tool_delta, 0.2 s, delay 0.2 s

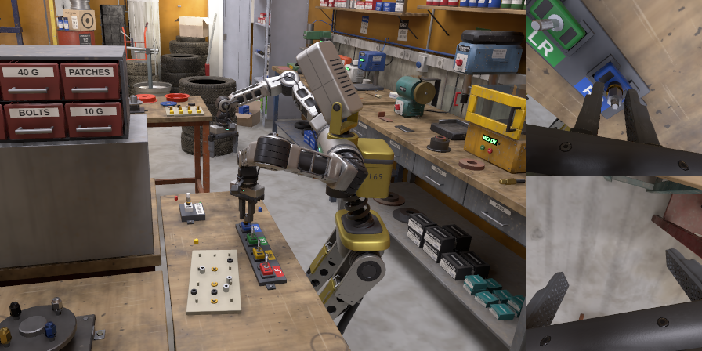R -147 625 1860, 0 100 0, -76 0 -65, 110. L -32 696 1394, 0 100 1, -79 0 61, 24. Base. Camera 757, 1 36 93, 100 -4 0

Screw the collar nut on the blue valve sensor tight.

R500500500 L500500500501500501476 B500500500
